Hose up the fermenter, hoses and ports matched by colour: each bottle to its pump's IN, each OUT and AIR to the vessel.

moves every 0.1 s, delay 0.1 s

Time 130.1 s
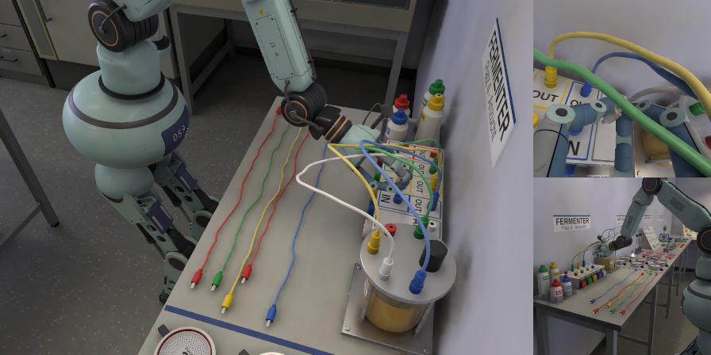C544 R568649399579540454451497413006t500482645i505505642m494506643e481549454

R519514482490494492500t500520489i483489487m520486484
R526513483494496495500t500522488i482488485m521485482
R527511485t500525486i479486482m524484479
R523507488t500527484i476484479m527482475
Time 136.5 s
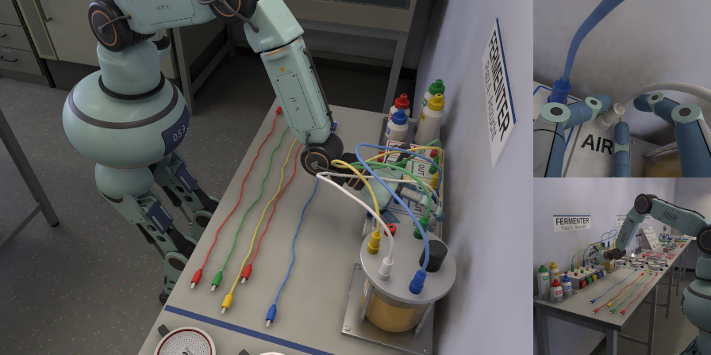C544 R582662388585531458458492409032t500476647i520512647m479512647e489572443

R479494508499500503500
R476496510497499508500
R473497509495498513500
R471497508494497516500
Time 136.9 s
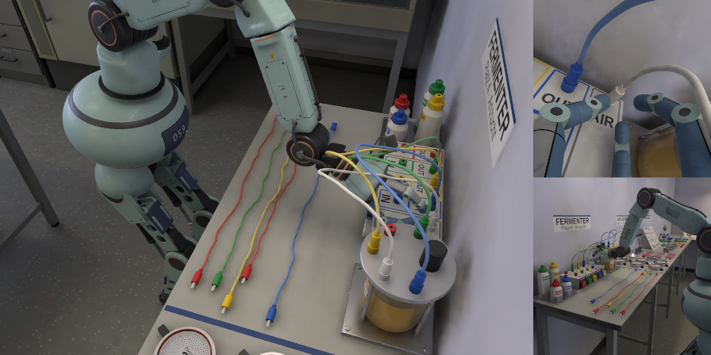C544 R573660391583536458460486409031t500476647i520512647m480512647e486565445

R470497506494496518500
R470497504493495518500
R472497502492494517500
R473496500492494517500
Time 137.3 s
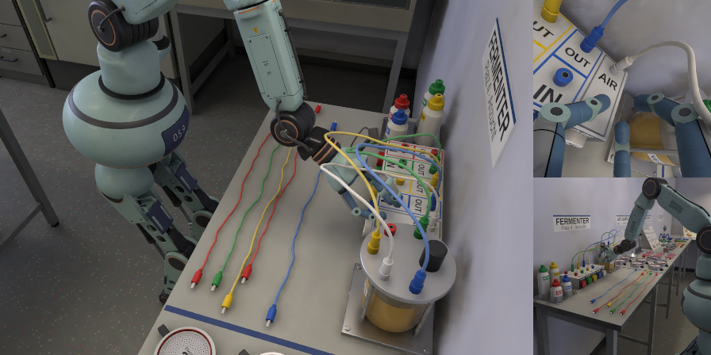C544 R560659394575552458472468410031t500476647i520512647m480512647e480554448

R473496498493494517500
R474497497493494517500
R475497497493493517500
R476496496493492516500
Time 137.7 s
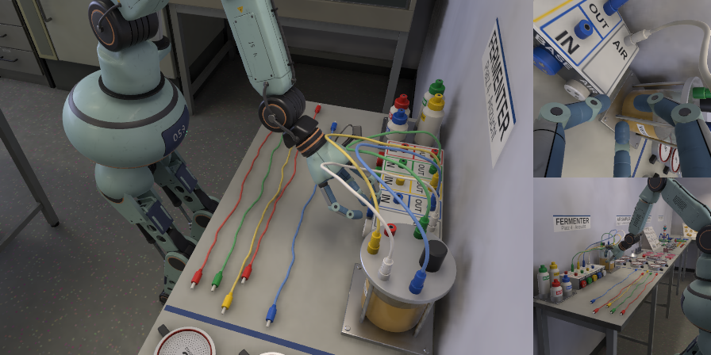C544 R548658393564564458490453412031t500476647i520512647m480512647e474546450

R475497495493492516500
R475497494494492517500
R477496493494491516500
R477497493494491516500
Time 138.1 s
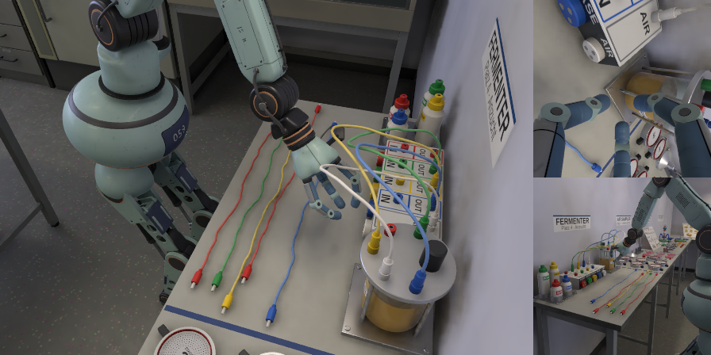C544 R537657391553574459514445418031t500476647i520512647m480512647e469540451

R476497493495491516500
R476497493496491517500
R477498491496491516500
R477498491496490516500
